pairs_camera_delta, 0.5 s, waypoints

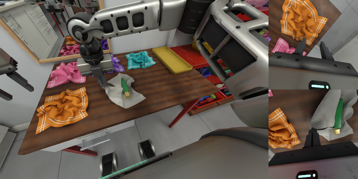R -138 -26 397, -2 64 76, 95 -23 22, 2. L -375 7 289, 0 64 77, -78 48 -40, 46. Base. Head -17 50. Camera 1099, 0 -64 -77

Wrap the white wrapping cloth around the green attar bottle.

R: position x=-39 y=+42 z=+28 rotation rx=+3.8 ry=+8.7 rz=-7.2 grip=-1 | L: position x=-6 y=+2 z=-2 rotation rx=+0.0 ry=+3.3 rz=+3.9 | base forward=+0 left=+0 turn_left=+0.0
